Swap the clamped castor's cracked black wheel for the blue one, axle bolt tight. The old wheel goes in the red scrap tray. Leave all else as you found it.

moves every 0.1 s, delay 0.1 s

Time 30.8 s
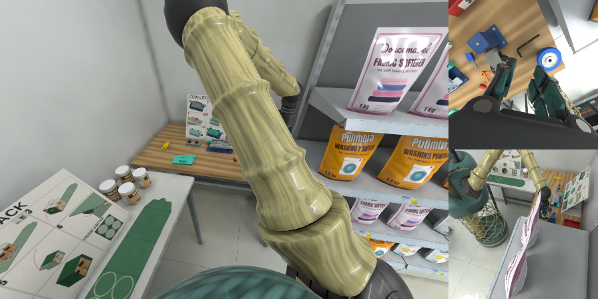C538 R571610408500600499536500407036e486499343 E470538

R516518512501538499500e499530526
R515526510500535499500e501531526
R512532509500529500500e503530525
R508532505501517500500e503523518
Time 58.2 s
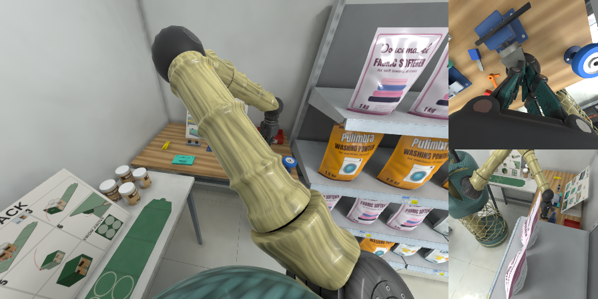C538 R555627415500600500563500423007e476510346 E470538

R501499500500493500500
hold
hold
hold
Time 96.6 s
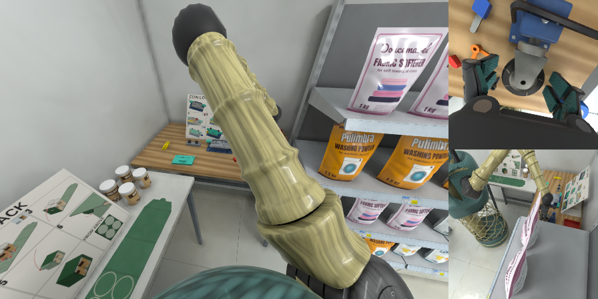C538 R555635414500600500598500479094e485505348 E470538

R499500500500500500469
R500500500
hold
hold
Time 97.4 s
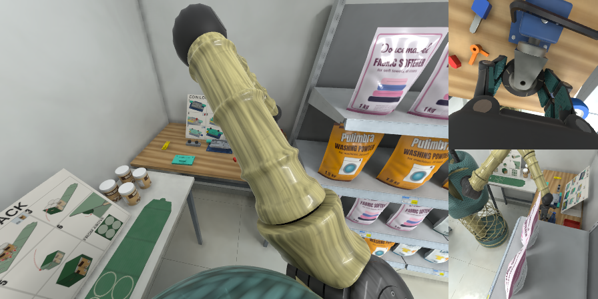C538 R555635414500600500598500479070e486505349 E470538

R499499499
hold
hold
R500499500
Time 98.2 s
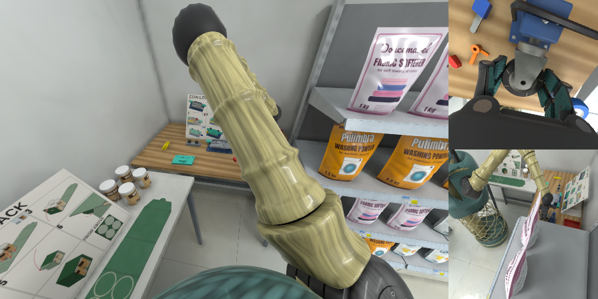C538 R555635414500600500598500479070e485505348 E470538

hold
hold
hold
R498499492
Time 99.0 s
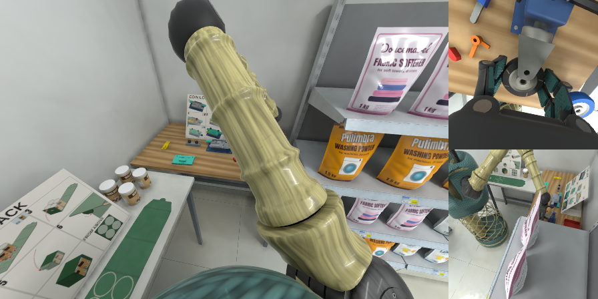C538 R553634407500600500598500479070e483501344 E470538

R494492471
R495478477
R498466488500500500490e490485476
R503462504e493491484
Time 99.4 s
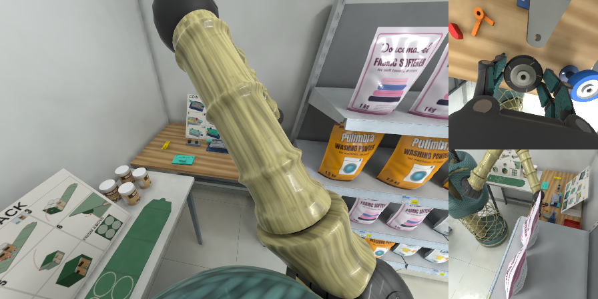C538 R551628397500600501598500479066e480494334 E470538

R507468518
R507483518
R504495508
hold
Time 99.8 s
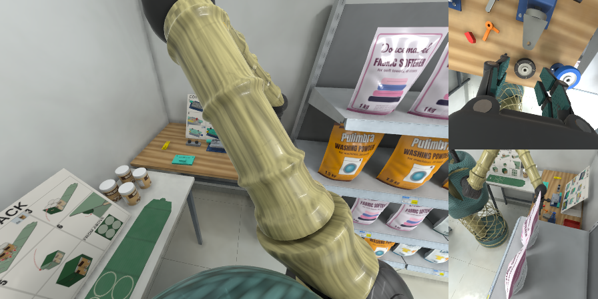C538 R553618402500600500598500479061e480493333 E470538

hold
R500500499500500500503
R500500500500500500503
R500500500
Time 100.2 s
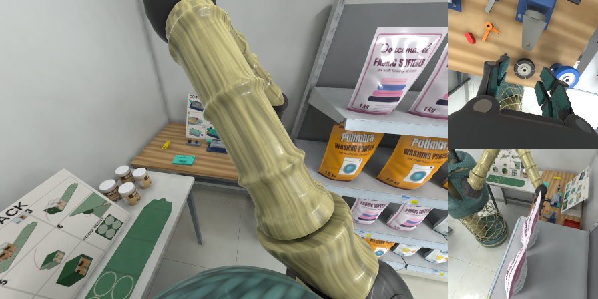C538 R554618402500600500598500479064e481493333 E470538

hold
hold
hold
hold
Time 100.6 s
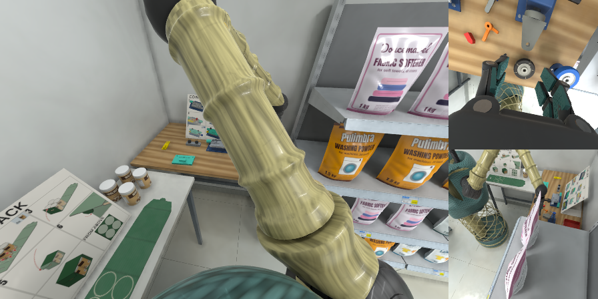C538 R554618402500600500598500479064e481493334 E470538

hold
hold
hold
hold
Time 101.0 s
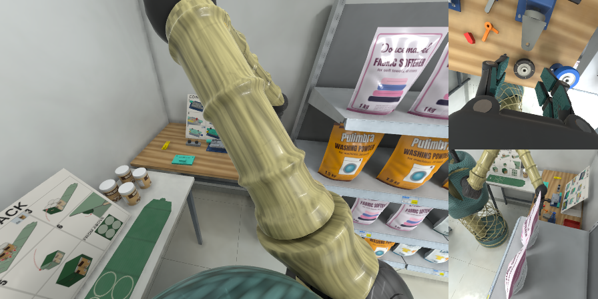C538 R554618402500600500598500479064e481493334 E470538

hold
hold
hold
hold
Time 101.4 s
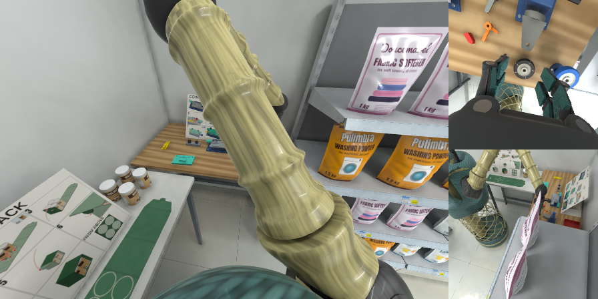C538 R554618402500600500598500479064e481493334 E470538

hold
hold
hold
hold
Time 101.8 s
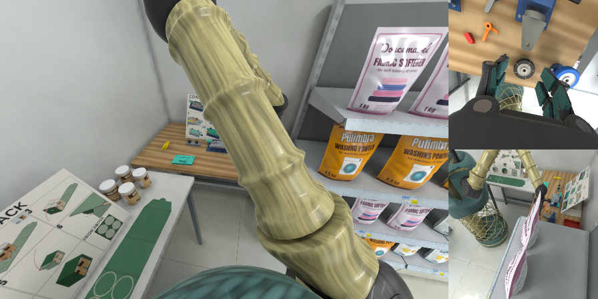C538 R554618402500600500598500479064e481493334 E470538

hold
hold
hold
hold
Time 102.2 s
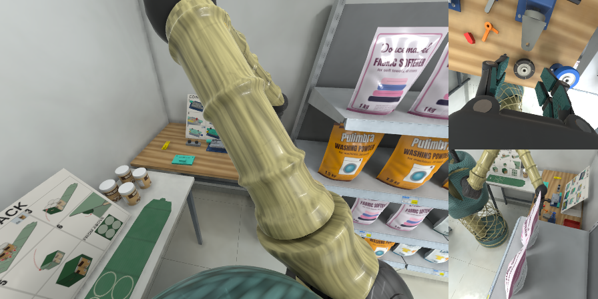C538 R554618402500600500598500479064e481493334 E470538

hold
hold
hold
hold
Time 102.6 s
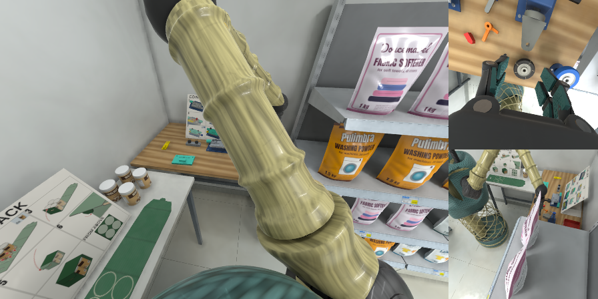C538 R554618402500600500598500479064e481493333 E470538

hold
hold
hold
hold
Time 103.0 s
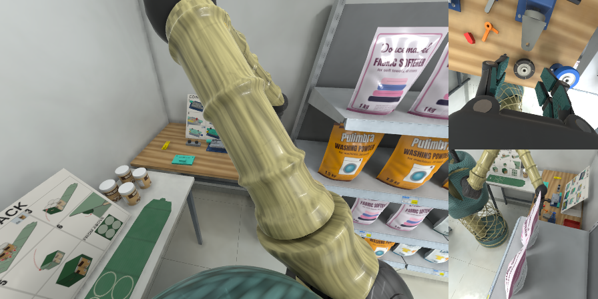C538 R554618402500600500598500479064e481493334 E470538

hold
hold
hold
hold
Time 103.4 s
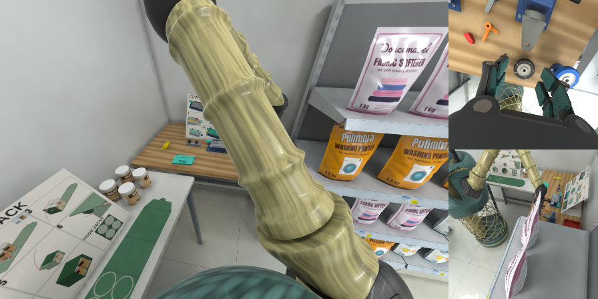C538 R554618402500600500598500479064e481493333 E470538

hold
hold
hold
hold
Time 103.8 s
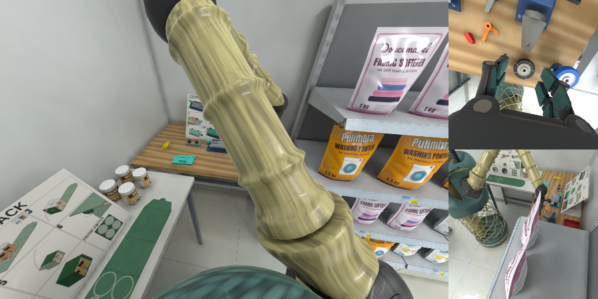C538 R554618402500600500598500479064e481493334 E470538

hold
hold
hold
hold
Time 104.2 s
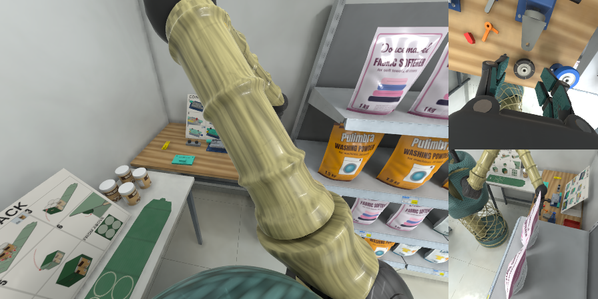C538 R554618402500600500598500479064e481493333 E470538

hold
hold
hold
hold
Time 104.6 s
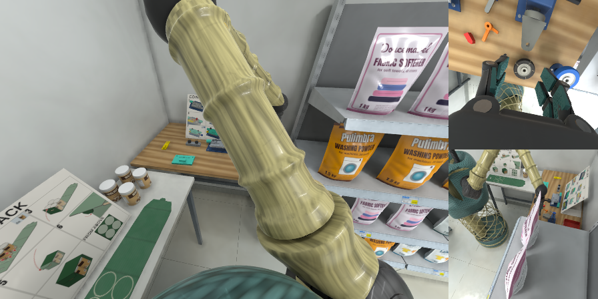C538 R554618402500600500598500479064e481493334 E470538

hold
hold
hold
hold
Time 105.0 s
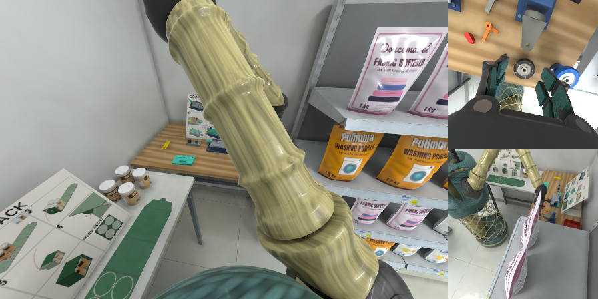C538 R554618402500600500598500479064e481493333 E470538

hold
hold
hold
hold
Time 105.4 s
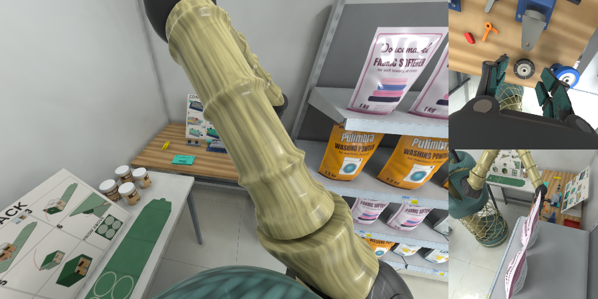C538 R554618402500600500598500479064e481493334 E470538

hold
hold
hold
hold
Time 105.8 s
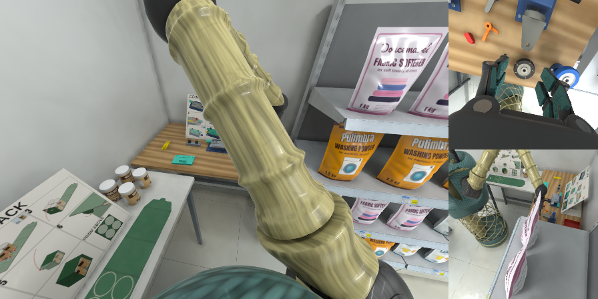C538 R554618402500600500598500479064e481493333 E470538

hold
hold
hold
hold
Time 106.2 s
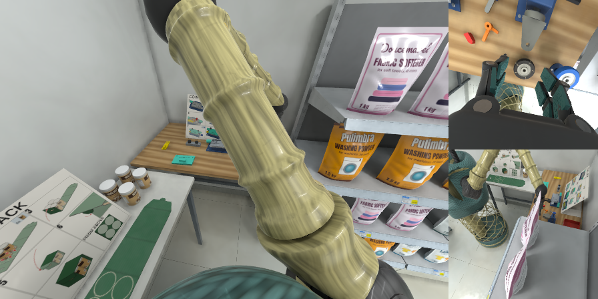C538 R554618402500600500598500479064e481493334 E470538

hold
R501499495500493500526
R502499490500486500500
R503499485500480500500e513485492
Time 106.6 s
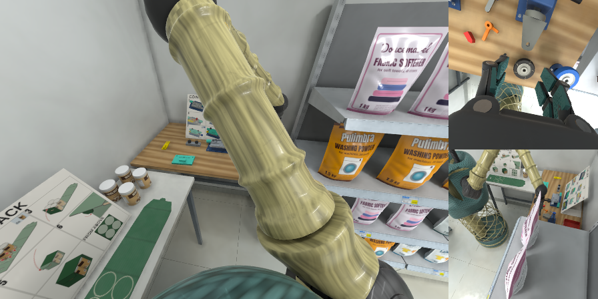C538 R554618401500600500599500483065e482492333 E470538

R503500483500476500500e515483490
R502500485500479500500e514485491
R502500489500485500500
R501499495500492500500
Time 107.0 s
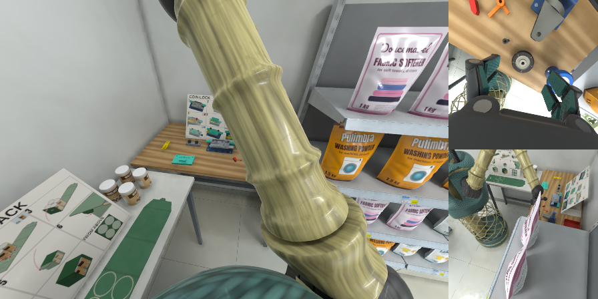C538 R555617394500600500599500517090e488484328 E470538

hold
hold
hold
R500500499
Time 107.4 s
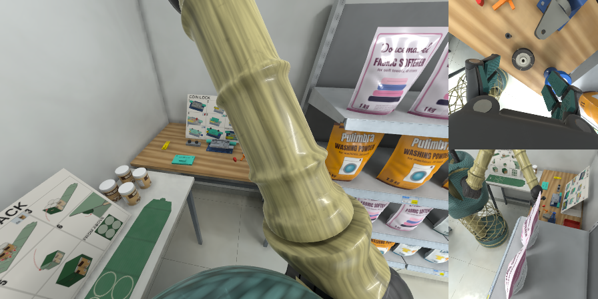C538 R555617394500600500598500521090e489483328 E470538

hold
hold
hold
hold
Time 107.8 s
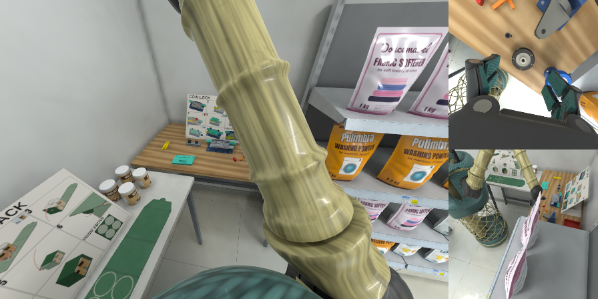C538 R555617394500600500598500521090e489483328 E470538

hold
hold
hold
hold
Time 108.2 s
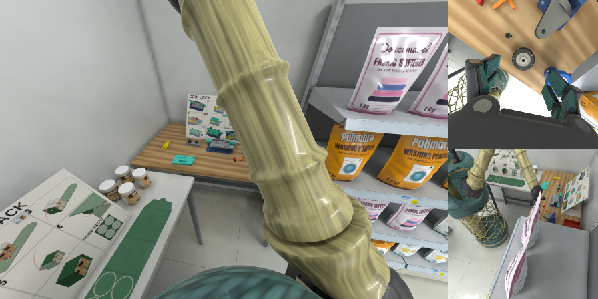C538 R555617394500600500598500521090e489483328 E470538

hold
hold
hold
hold
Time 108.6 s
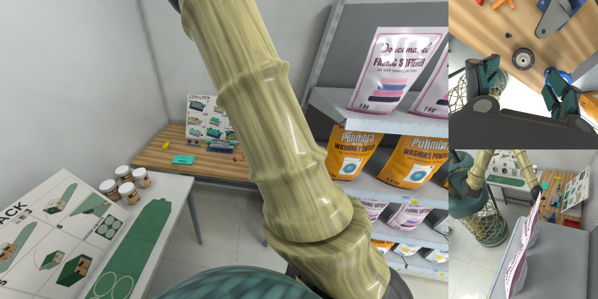C538 R555617394500600500598500521090e489483328 E470538

hold
hold
hold
hold
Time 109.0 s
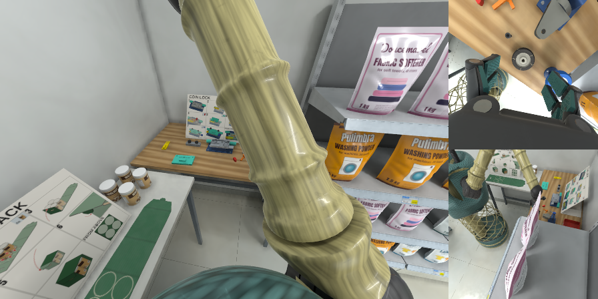C538 R555617394500600500598500521090e489483328 E470538

hold
hold
hold
R499510500
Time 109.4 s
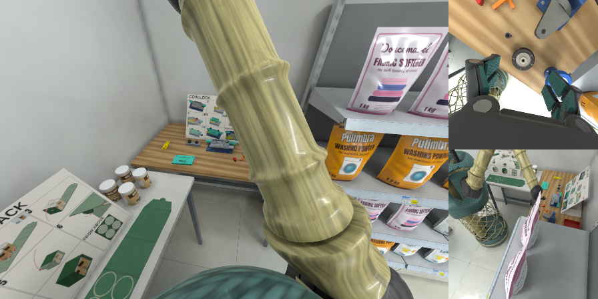C538 R555617394500600500598500521090e489483328 E470538

R499522501
R500534501e507513522
R500540501e509516525
R500542500e512516526
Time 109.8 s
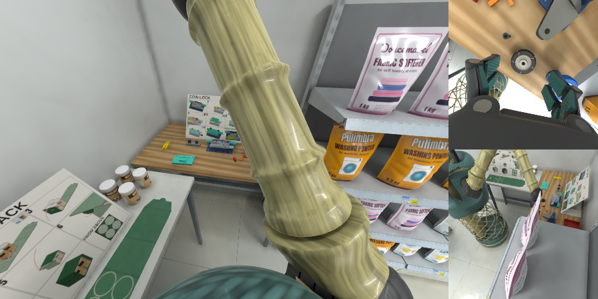C538 R555628394500600500598500521090e492488336 E469538

R500538500
R500530499500500500500
R499521499
R500515499
